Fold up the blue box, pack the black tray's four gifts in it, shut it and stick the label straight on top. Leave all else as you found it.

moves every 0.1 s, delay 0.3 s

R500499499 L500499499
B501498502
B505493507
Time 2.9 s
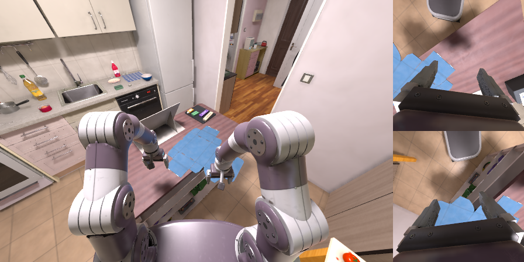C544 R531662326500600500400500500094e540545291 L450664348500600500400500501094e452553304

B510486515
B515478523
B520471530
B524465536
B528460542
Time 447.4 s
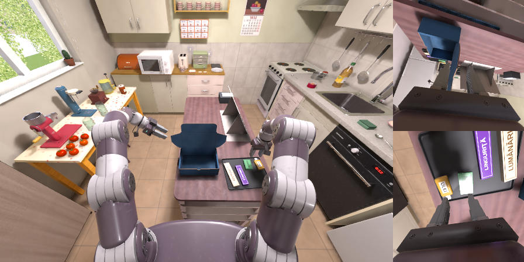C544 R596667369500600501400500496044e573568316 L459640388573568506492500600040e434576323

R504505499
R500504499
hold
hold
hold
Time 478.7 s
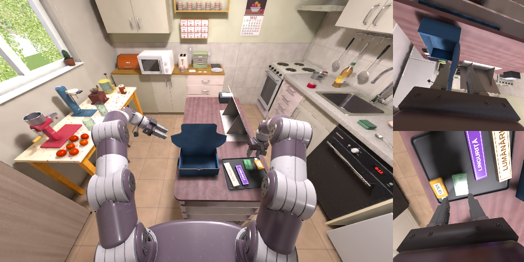C544 R592667369500600500400500500044e571569316 L459640388573568506492500600040e434576323

R512501499
R503505499500499500500
R500504499
hold
hold
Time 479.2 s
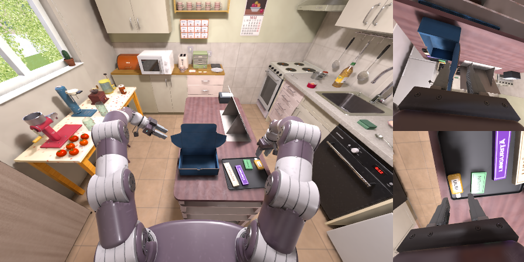C544 R604667369501600501401501489044e577571315 L459640388573568506492500600040e434576323

R499499499
hold
hold
R492498499500502500500
R483497499500504500500
R473495499499506500500
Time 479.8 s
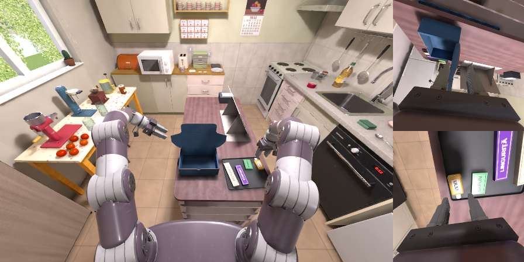C544 R604668369501600501401501489044e578572316 L459640388573568506492500600040e434576323

R468495499499508501500
R471495499499507501500
R477497499499505501500
R487502499500503501500
R496506499
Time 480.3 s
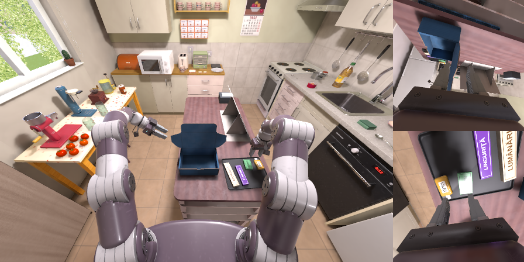C544 R592666369500600500400500499044e572569316 L459640388573568506492500600040e434576323

R500504499500500500500
R501501499
hold
hold
R508497499500498500500
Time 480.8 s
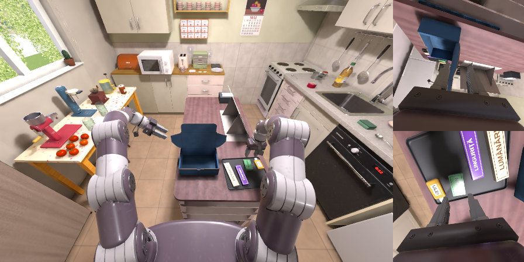C544 R588668369500600500400500503044e569569316 L459640388573568506492500600040e434576323

R517496499501496500500
R527496499501494500500
R532496498501493499500
R529496498501493499500
R522497499501494499500
R512501499
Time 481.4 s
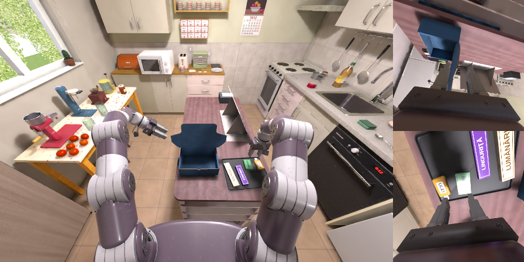C544 R594667369500600500400500497044e573569316 L459640388573568506492500600040e434576323

R504505499
R500504499
hold
hold
hold
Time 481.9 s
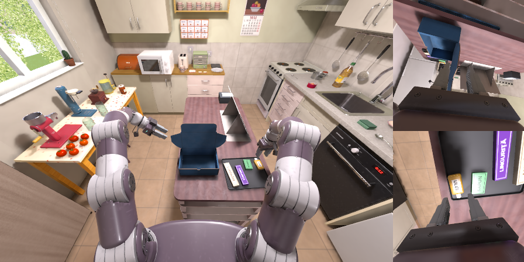C544 R604667369501600501401501489044e578572315 L459640388573568506492500600040e434576323

R492498499500502500500
R483497499499504501500
R473496499499506501500
R468495499499508500500
R470495499499507500500
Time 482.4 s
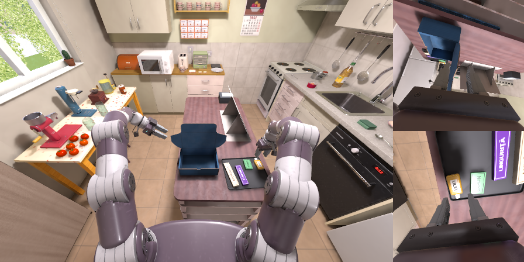C544 R602668369501600501400501491044e577571316 L459640388573568506492500600040e434576323

R477497498500505501500
R488502498500503501500
R496505499e500501506 Le500503501
R500504500
hold
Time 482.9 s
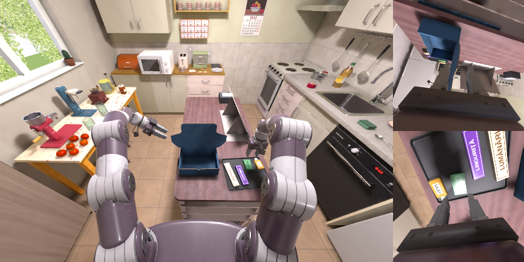C544 R588666369500600500400500502044e570568315 L459640388573568506492500600040e435576323

hold
hold
R508498498500498500500
R517497498501496500500
R526496499501494500500
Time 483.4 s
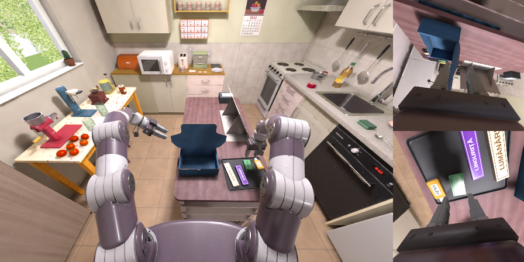C544 R588668369500600500400500503044e569568317 L459641388573568506492500600040e434576323

R531496499501492499500
R529496499501493499500
R523497499501495499500
R513501498500497499500
R504505499
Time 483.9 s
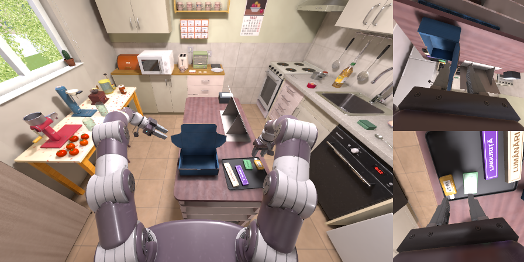C544 R599667369500600501400500493044e574569316 L459641388573568506492500600040e434576323

R500504499
R499501499
hold
hold
R491498499500502500500
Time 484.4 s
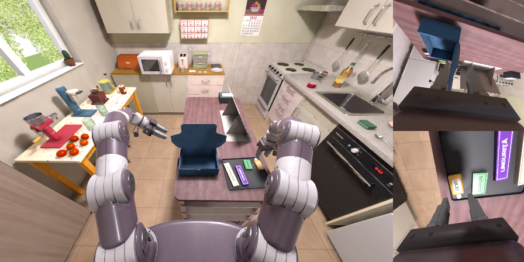C544 R604668368501600501401501489044e578571316 L459641388573568506492500600040e434576323

R482497499500504501500
R473496499500506501500
R469495499499508500500
R471495499499507500500
R477497499499505501500
R487502499500503501500
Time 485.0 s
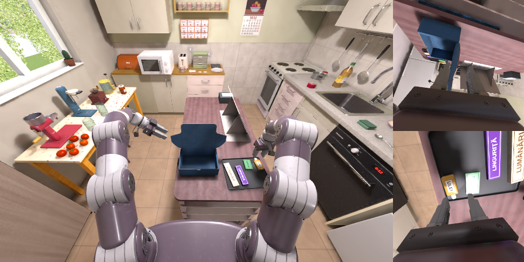C544 R597668369500600501400500494044e574569316 L459641388573568506492500600040e434576323

R496506499
R500505499
hold
hold
hold
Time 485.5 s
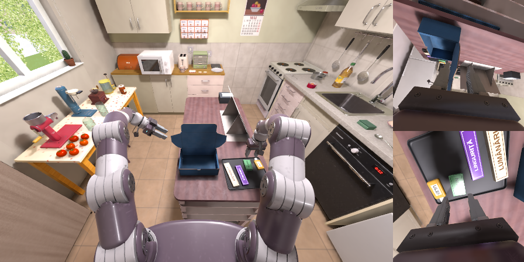C544 R588668369500600500400500503044e569568316 L459641388573568506492500600040e434576323

R508497499500498500500
R517496499500496500500
R526496499501494500500
R531496499501492499500
R529496499501493499500
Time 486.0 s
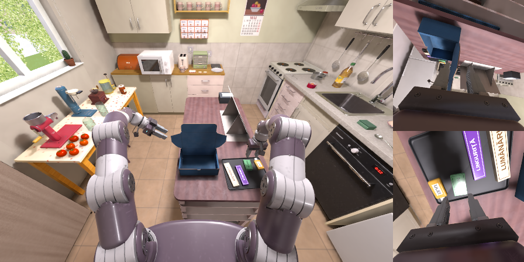C544 R590668369500600500400500501044e570568316 L459641388573568506492500600040e435576323

R523496499501495499500
R513501499
R504505499
R499504499
R499501499
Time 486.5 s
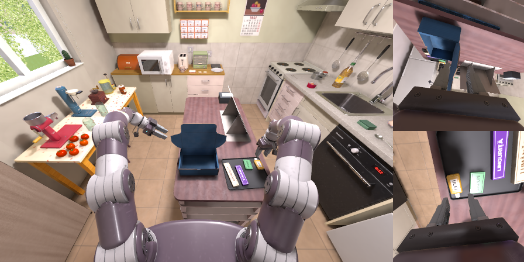C544 R604666369501600501401501490044e577570315 L459641388573568506492500600040e434576323

hold
hold
R492498499500501500500
R482497499500504500500
R473495499499506501500
R469495499499507501500
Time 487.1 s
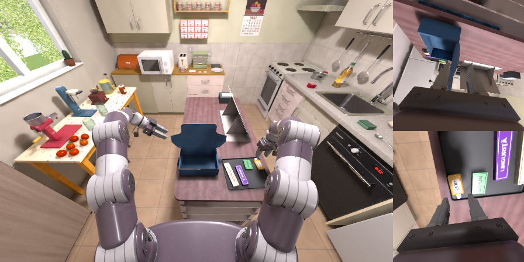C544 R604668369501600501401501490044e578571316 L459641388573568506492500600040e434576323

R471496499499507501500
R477497498499506501500
R487501499
R496505499500501500500
R500505499
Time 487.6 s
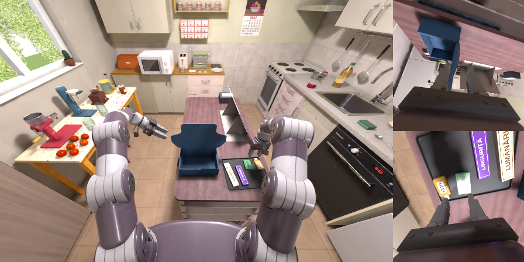C544 R591667369500600500400500500044e571568316 L459641388573568506492500600040e434576323

hold
hold
hold
R508498499501498500500
R517497499501496500500
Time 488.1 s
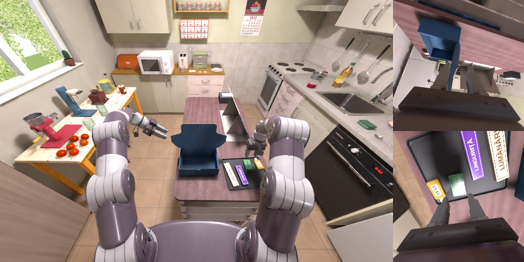C544 R588668369500600499400500503044e569568317 L459641388573568506492500600040e434576323

R526496498501494500500
R531495498501492499500
R529496498501493499500
R523497499501495499500
R512501499500497499500
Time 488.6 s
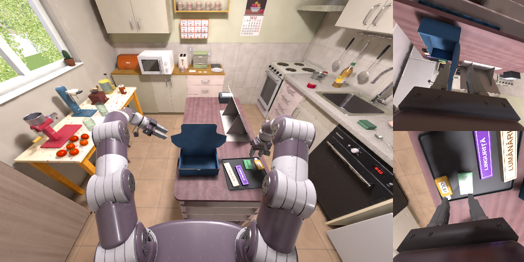C544 R596667369500600501400500496044e573569316 L459641388573568506492500600040e434576323

R503505499
R500504499500500500500
hold
hold
R499499499
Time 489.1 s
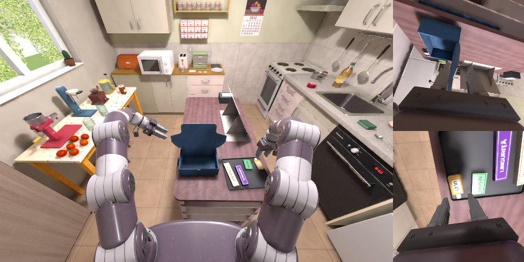C544 R604668368501600501401501489044e578571316 L459641388573568506492500600040e434576323

hold
hold
R492498499500502500500
R483497499500504500500
R473496499499506500500
R468495499499507501500
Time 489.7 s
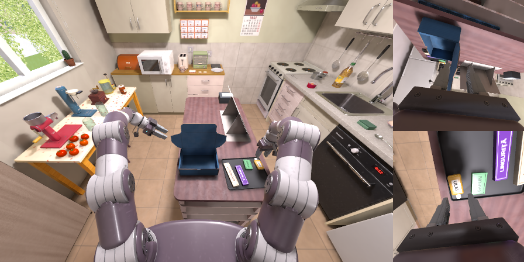C544 R604668368501600501401501490044e578571316 L459641388573568506492500600040e434576323

R471496499499507501500
R478497499500505501500
R487502499500503501500
R496505499
R500504499
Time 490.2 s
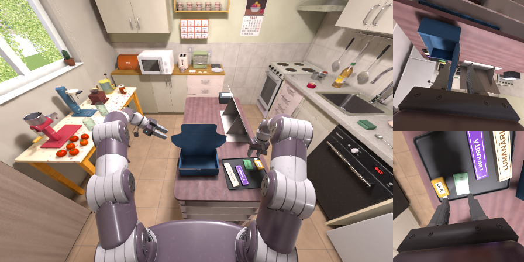C544 R590667369500600500400500501044e571568316 L459641388573568506492500600040e434576323

hold
R500500499
hold
R501499499
R508498499500498499500
R517497499500496499500
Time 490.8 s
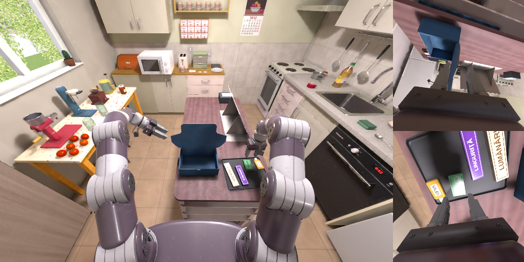C544 R588668369499600500400500503044e569568316 L459641388573568506492500600040e434576323

R526496499501494500500
R531495499501493500500
R529496499501493499500
R522498499501494499500
R512501499
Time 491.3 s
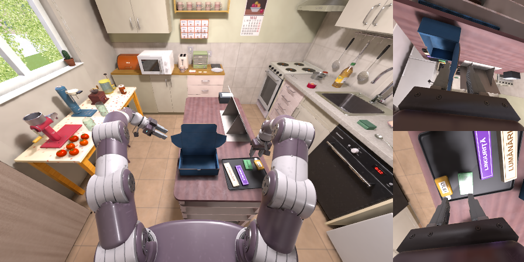C544 R596667369500600500400500496044e573569316 L459641388573568506492500600040e434576323

R504505499
hold
hold
R499499499
hold
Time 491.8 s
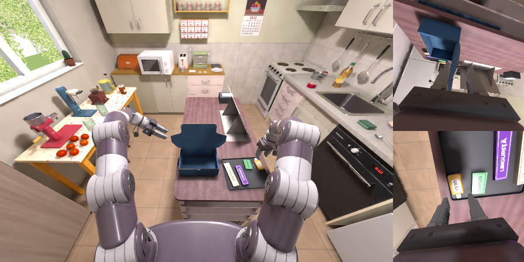C544 R604668369501600501401501489044e578571316 L459641388573568506492500600040e434576323

R498499499
R492498499500502500500
R484497499500504500500
R474496498499506501500
R468495498499507501500
R470495499499507501500
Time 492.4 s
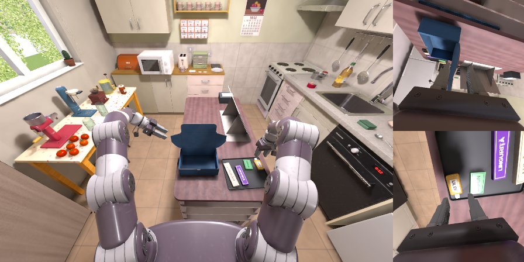C544 R602668369501600501400501491044e577571316 L459641388573568506492500600040e434576323

R477497499499506500500
R488502499
R497505499500501501500
R500504499
hold
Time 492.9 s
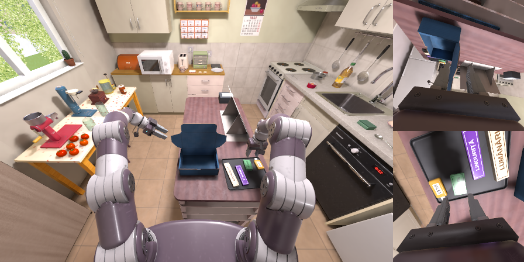C544 R588667369501600500400501503044e570568316 L459641388573568506492500600040e434576323

hold
hold
R508498499501498500500
R517497499501496499500
R526497499501494499500
R531496498501492500500
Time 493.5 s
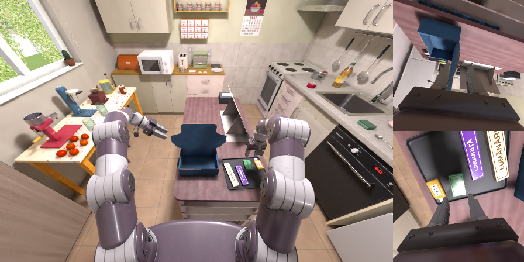C544 R588668369500600500400500503044e569568316 L459641388573568506492500600040e434576323

R529495499501493500500
R523497499500495499500
R512501499500497499500
R503505499
R500504499
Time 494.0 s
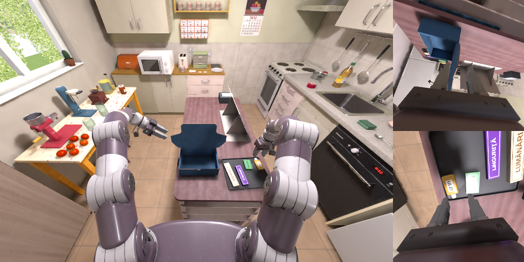C544 R601667369500600501400500492044e576570315 L459641388573568506492500600040e434576323

hold
hold
R492498499500502500500
R483497499500504500500
R473496499499506500500
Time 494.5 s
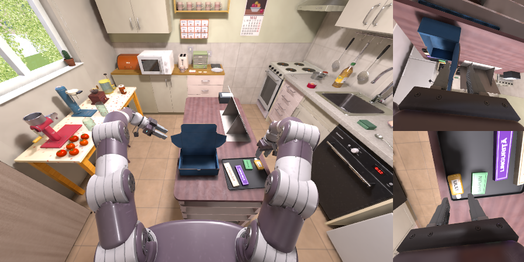C544 R604668369500600501401501489044e578572316 L459641388573568506492500600040e434576323

R468495498499507501500
R471495499500507501500
R478497499500505500500
R488502498499503500500
R496505499
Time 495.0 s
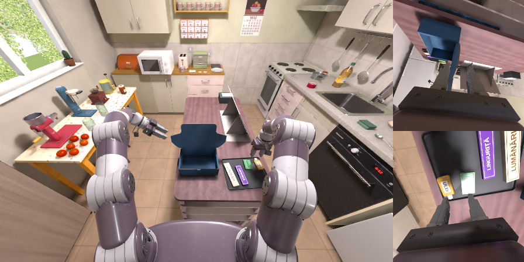C544 R594667369500600500400500497044e572569316 L459641388573568506492500600040e434576323

R500504499500500501500
hold
hold
hold
R508498499500498500500
